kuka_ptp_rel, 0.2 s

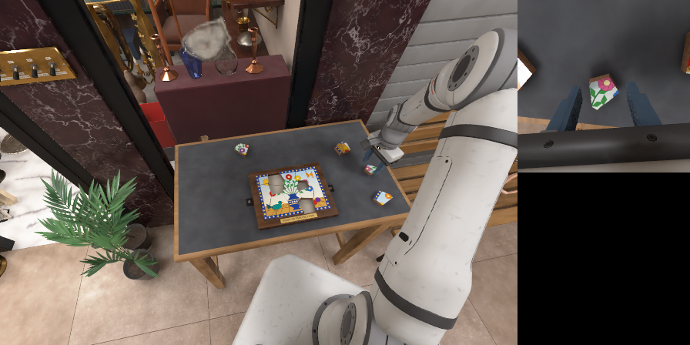R joints -4 44 102 0 34 -136, 605 38 45, 0 0 -100, 64 77 0, 50. Torso joints 501. Base. Head 26 57. Camera -12 181 739, 49 24 -84, 44 -90 0

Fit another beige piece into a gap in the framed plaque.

PTP_REL {A1 0.41, A2 0.72, A3 -0.81, A4 -0.02, A5 0.10, A6 0.00}
